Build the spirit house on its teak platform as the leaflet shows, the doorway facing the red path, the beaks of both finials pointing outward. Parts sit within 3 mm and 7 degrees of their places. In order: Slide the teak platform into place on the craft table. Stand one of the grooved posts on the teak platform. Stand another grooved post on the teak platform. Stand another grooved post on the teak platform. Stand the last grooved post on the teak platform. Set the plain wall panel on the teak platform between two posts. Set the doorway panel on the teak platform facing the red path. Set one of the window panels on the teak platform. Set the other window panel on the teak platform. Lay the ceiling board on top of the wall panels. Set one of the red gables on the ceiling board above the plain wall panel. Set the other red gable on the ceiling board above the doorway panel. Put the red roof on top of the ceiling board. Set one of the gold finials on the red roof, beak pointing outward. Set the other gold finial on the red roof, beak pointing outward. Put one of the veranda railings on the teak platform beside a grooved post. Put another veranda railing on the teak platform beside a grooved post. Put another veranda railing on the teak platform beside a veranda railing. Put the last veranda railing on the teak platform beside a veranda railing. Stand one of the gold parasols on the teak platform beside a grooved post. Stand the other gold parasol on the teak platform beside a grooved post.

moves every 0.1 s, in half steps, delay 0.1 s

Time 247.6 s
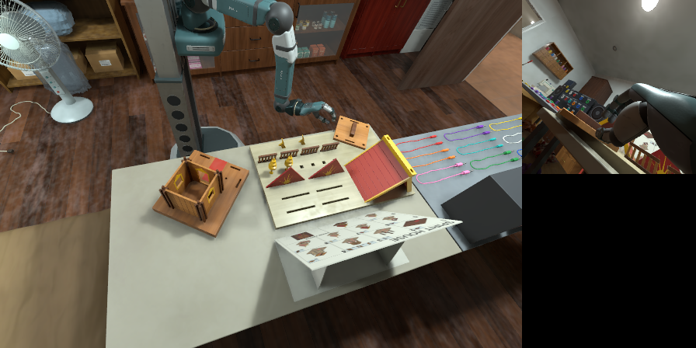C557 R594684448578552465544415473021t515528624i522564625m504564625e525594477

R493444503517500535500t500501500
R499448502517500535500i499501500
R500450500517500535500
R503454499517500533500
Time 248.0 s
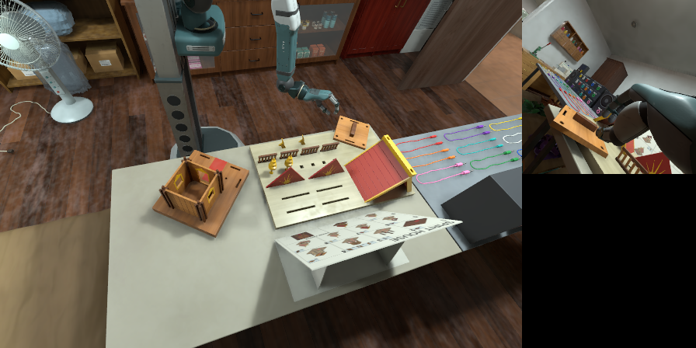C557 R593673449562574473565433463021t515529624i521565625m504565625e518569480

R504456498515500532500
R504462498514500529500
R501476498509500518500
hold
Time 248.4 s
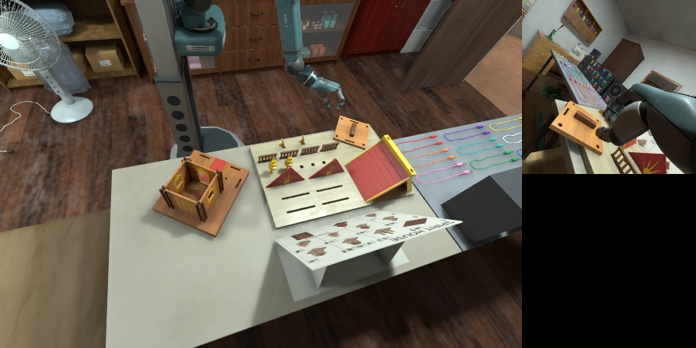C557 R593666449546587481576451457021t515529624i521565625m504565625e511555484

hold
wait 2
Rt499496501i500506501m500497498
Rt499483503i498519503m501485486
Rt499470501i496532500m501479468
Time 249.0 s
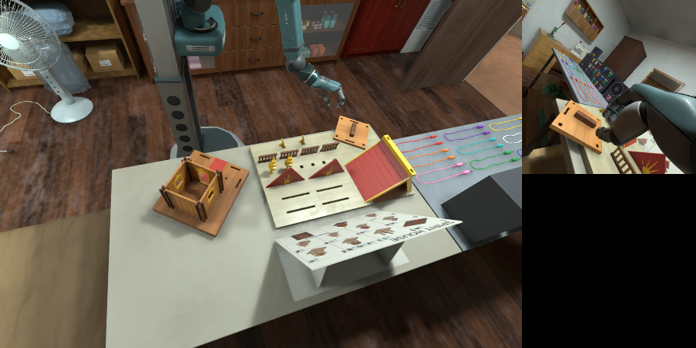C557 R593666449546587481576451457027t515524625i520572627m504559621e511555484

Rt500466498i495532497m502483456
Rt501474496i496522495m501493468
Rm501500482
Rm500501493
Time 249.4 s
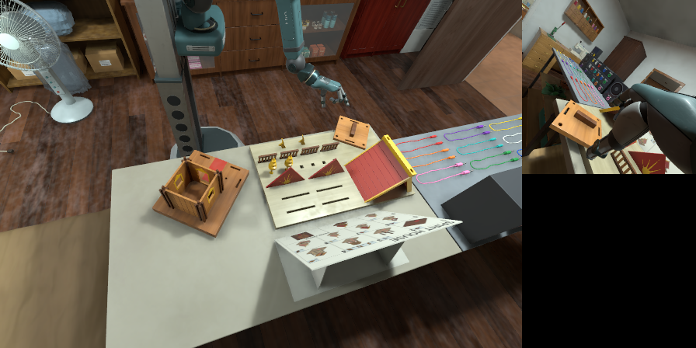C557 R593666449546587481576451457069t515490623i515604624m506543578e511555484

Ri500501500
hold
R491500496497500505500t500517501i500481502
R471502490492498512500i500482502
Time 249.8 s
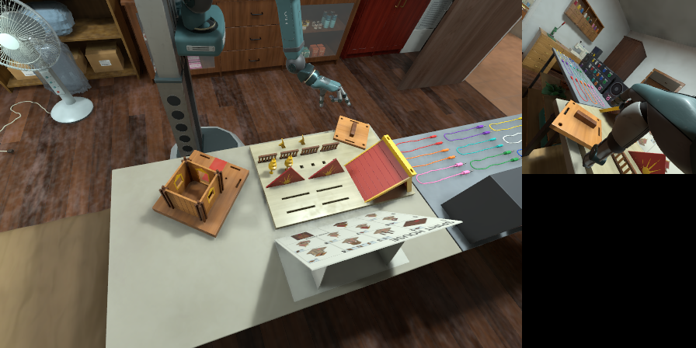C557 R592666448545587481576451458071t515488623i515605624m506543575e511554484

R452502482489498517500t500515501i500486501
R437504475487498523500t500514500i500489500
R426506470484496528500t500515500i500489500
R420506468485494531500t500514500i500490500
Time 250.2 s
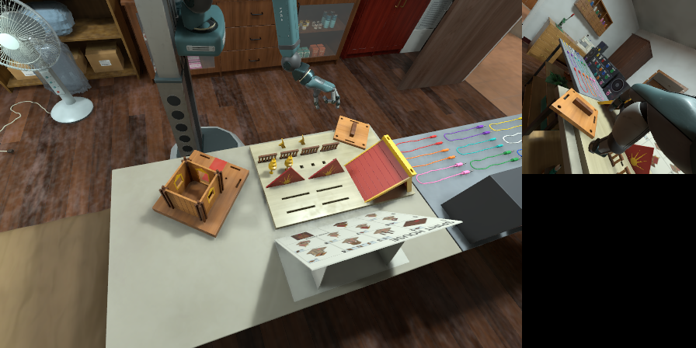C557 R578667443530591473585461464035t515512624i515582626m506543575e506549482

R418506467485494531500t500511500i500489500
R418506467487494530500t500502500i500495500m500500499
R417508466489494531500t499500500i500495500
R415508465489494531500t500502500i500497500
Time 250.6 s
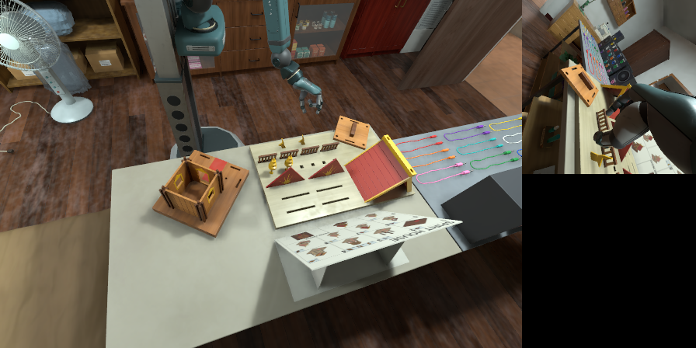C557 R562669437513593465593476471023t515521624i515573626m506543574e498544479

R417506466490494529500t501506499i501491498m500500499
R423506468491494528500t500503500i500498500m500500501
R437504472494494523500
R453504481496496517500
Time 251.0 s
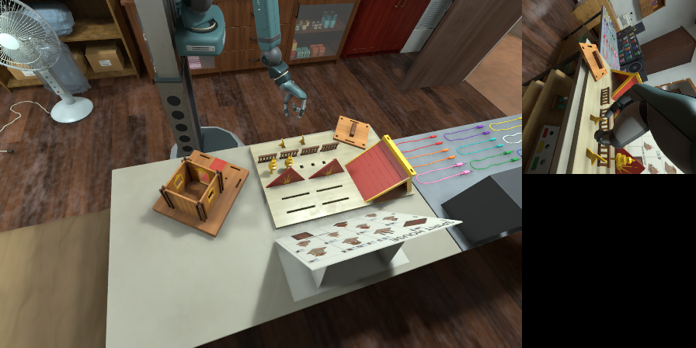C557 R543670430494591458597496477018t515524624i516569626m506543574e492541477

R471502486498498511500
R487500491
R495500497
hold
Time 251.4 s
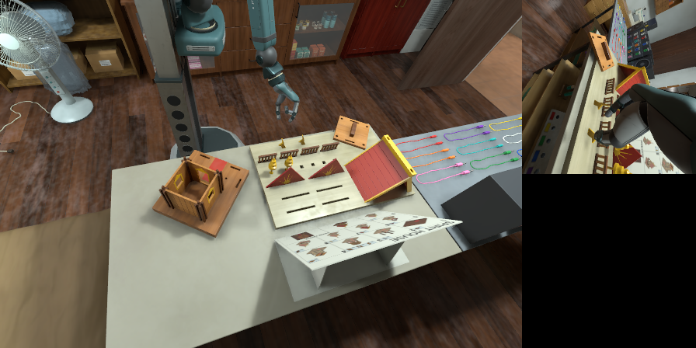C557 R539671428490590457598500478019t515523624i516570626m506543574e490540476

R500500500
B502500500
B509500502
B519500504
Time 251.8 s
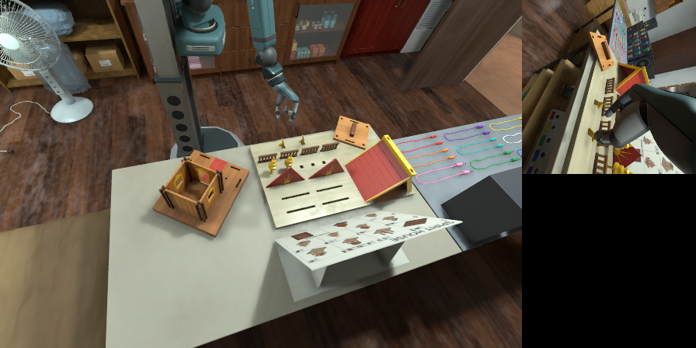C557 R540670428491590457598500478019t515523624i516570626m506543574e492540476

B529500506
B538500507
B546500509
B553501510
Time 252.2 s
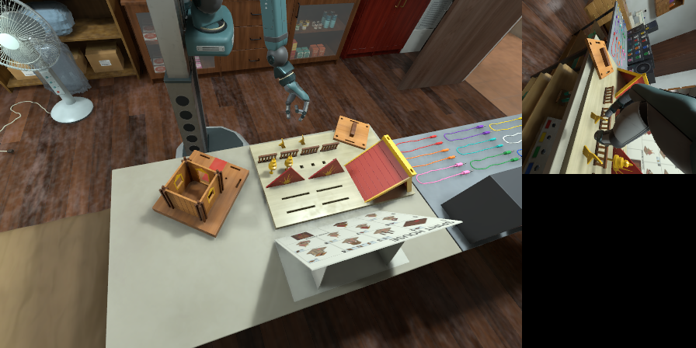C557 R555670431491590457598500480019t515523624i516570626m506543574e508540479

B558501512
B563501511
B566501511
B567501512
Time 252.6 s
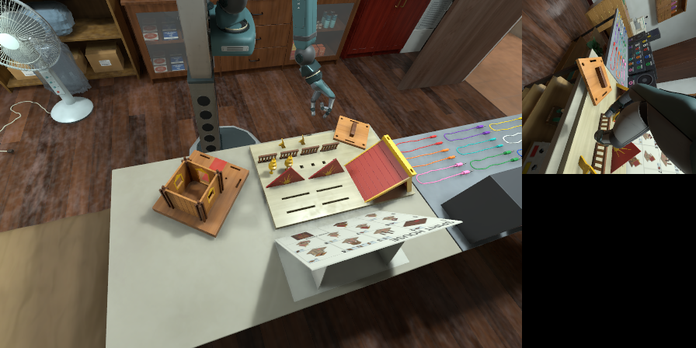C557 R588671440493590457599500484019t515523624i516570626m506543574e537540485

B568501512
B566501511
B563501511
B559500510
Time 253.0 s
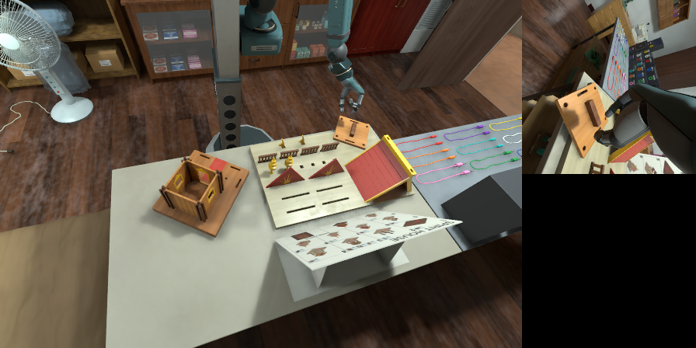C557 R616671448494590456599500487019t515523624i516570626m506543574e567540492

B553500509
B546500510
B538500509
B529500506
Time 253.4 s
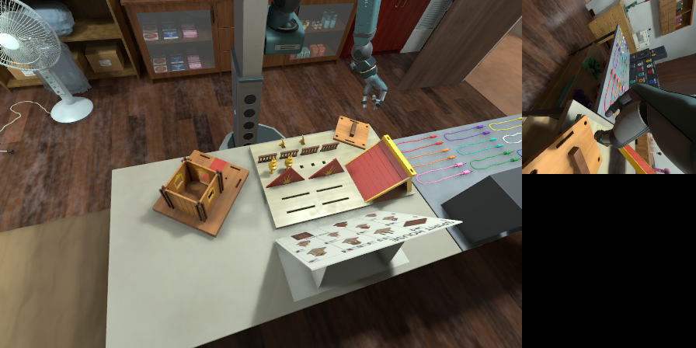C557 R640671456495590456599500490019t515523624i516570626m506543574e588540498

B520500504
B510500502
hold
hold
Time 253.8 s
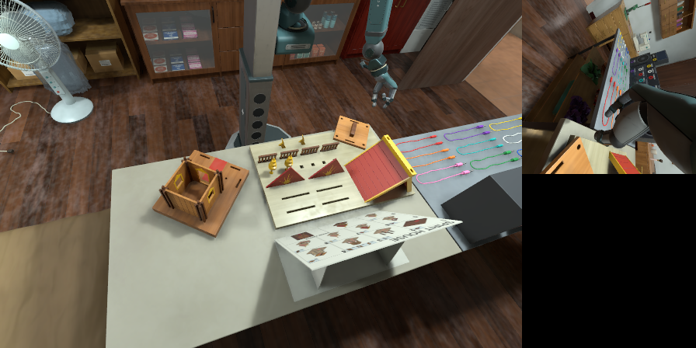C557 R648671458496590456600500491019t515523624i516570626m506543574e593540500

hold
hold
R484506487500504500500
R466510472500510500500
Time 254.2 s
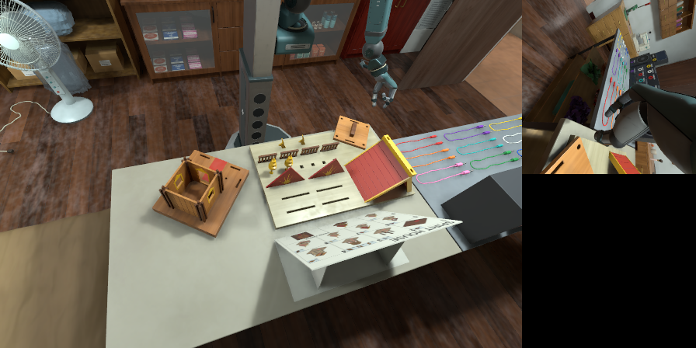C557 R646671457495590456599500490019t515523624i516570626m506543574e593540499

R450516460500514500500
R439520450500518500500
R432524443500522500500
R428524442500522500500
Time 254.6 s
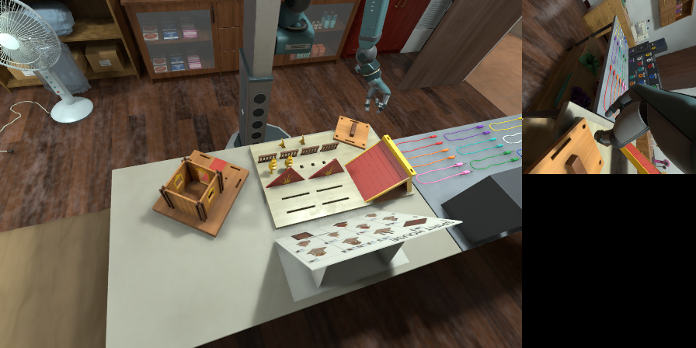C557 R636675449491590457598500479019t515523624i516570626m506543574e590543492

R433524446500520500500
R440526453500518500500
R460526466500512500500
R478526483
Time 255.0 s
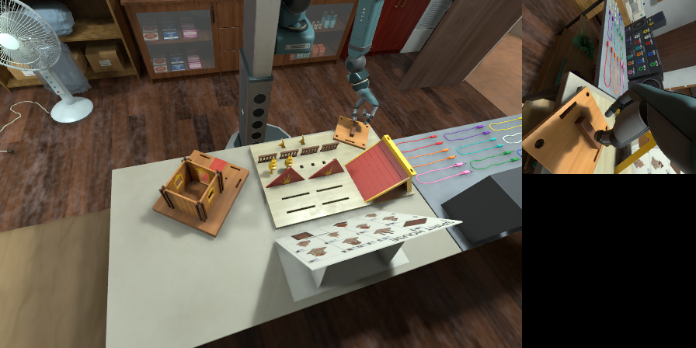C557 R622680439485590460594500465019t515523624i516570626m506543574e587547484

R491516492499502502500
hold
R498502499
hold
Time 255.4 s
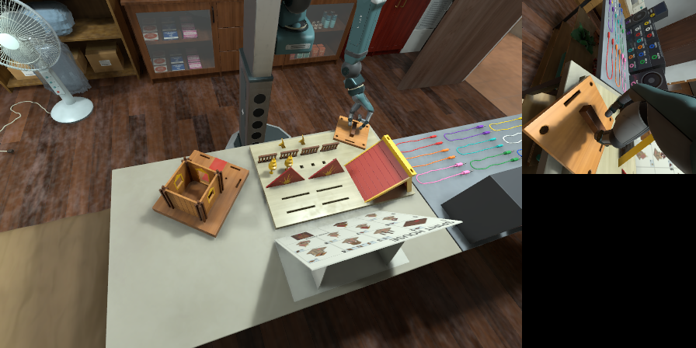C557 R621683437484590460593500464019t515523624i516570626m506543574e588549482

R500500500
hold
hold
R502512501500500500500
R502522501
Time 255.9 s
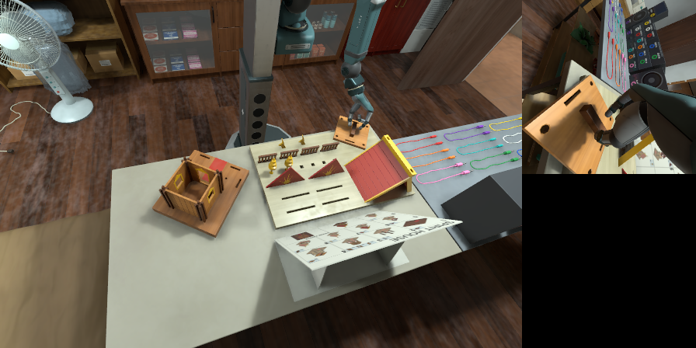C557 R621684437484590460593500464019t515523624i516570626m506543574e588549481

R501524503
R502520501
R500512500
R500504500
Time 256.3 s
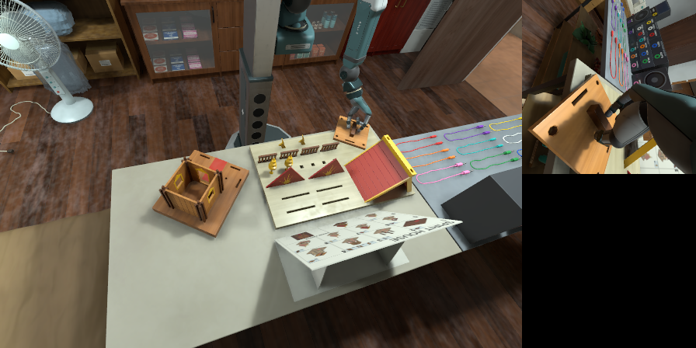C557 R621689437484590460593500464019t515523624i516570626m506543574e590553479

hold
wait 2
Rt500504500i500494500
hold
Rt500504500i500493500
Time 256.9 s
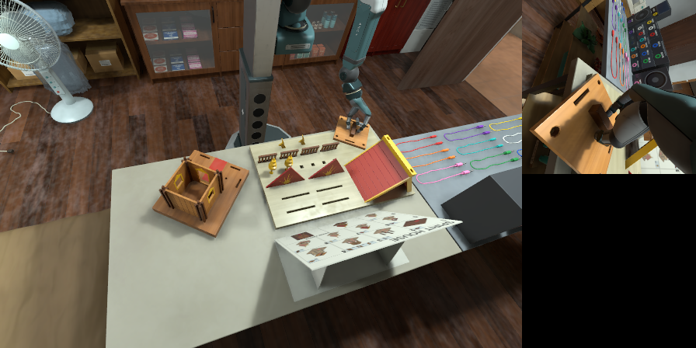C557 R621689437484590460593500464016t515525624i516568626m506543574e590553479

Rt500504500i500493500
Rt500504500i500493500
Rt500504500i501493500
Rt500504500i500498499
